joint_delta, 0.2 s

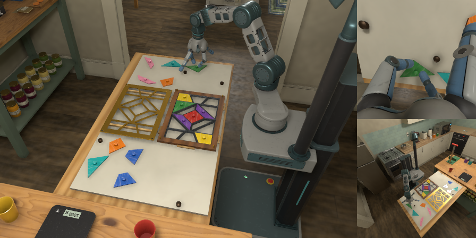R joints 77 -46 29 90 -1 62 4, 463 -376 927, -1 1 -100, 83 -56 -1, 25, tips 0 -22 158, 124 0 139, 0 22 157, -124 0 138. Torso joints 573. Base. Camera 242 1056 1894, 16 -70 -70, -98 -22 0

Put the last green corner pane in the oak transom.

R491543547437509513434500t500500500i500500500m500499500r500500500 B500500500
